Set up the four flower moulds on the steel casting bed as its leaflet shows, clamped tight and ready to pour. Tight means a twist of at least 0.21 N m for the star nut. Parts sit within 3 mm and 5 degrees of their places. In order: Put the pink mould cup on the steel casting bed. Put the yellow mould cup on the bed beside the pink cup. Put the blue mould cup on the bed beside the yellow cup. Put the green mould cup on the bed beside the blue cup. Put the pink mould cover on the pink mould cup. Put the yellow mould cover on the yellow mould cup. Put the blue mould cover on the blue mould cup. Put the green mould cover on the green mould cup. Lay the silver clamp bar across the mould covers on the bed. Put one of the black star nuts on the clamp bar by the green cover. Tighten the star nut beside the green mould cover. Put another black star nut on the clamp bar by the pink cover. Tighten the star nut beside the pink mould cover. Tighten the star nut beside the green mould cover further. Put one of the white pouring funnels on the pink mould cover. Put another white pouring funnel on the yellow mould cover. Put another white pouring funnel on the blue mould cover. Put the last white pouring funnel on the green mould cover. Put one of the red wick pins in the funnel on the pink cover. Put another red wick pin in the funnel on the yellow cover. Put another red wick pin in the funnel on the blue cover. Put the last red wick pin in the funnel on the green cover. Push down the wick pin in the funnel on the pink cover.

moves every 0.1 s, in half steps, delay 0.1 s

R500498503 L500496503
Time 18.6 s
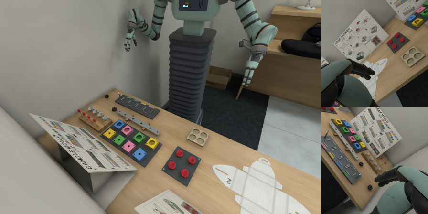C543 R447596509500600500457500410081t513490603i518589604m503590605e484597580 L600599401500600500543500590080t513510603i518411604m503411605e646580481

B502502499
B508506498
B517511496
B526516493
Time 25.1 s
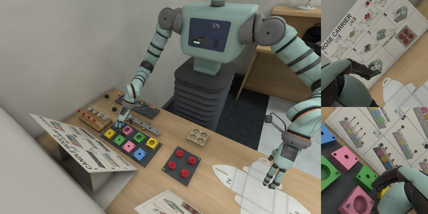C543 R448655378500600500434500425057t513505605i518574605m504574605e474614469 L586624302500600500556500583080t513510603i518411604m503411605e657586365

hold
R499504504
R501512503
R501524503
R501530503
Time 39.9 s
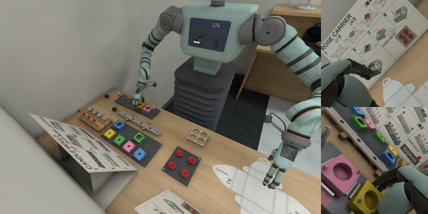C543 R461662429501600499445499416055t512505604i518573606m503574605e474600521 L586624302500600500556500583080t513510603i518411604m503411605e657586365

Rm500499500
R500490500
R500478500
R498458499
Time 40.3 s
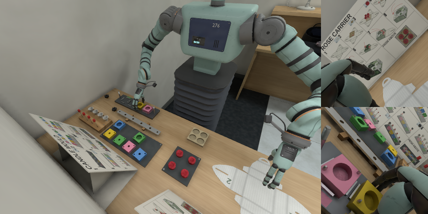C543 R461660429501600499445499416057t512504604i518574606m503574605e474600522 L586624302500600500556500583080t513510603i518411604m503411605e657586365

R494436494
R482438476
R466464450
R453490427
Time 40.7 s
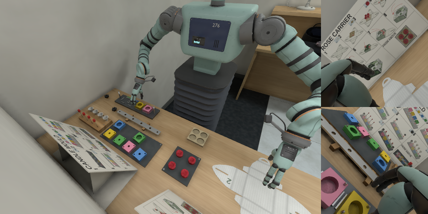C543 R458649425501600499445499416057t512504604i518574606m503574605e468598517 L586624302500600500556500583080t513510603i518411604m503411605e657586365

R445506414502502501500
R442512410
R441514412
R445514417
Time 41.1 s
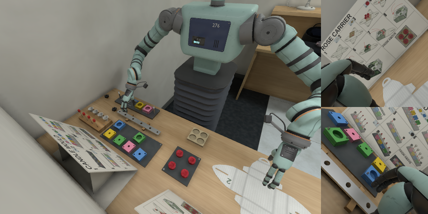C543 R446651406501600500444500417057t512504604i518574606m503574605e461603497 L585624302501600500556500583080t513510603i518411604m503411605e657586365

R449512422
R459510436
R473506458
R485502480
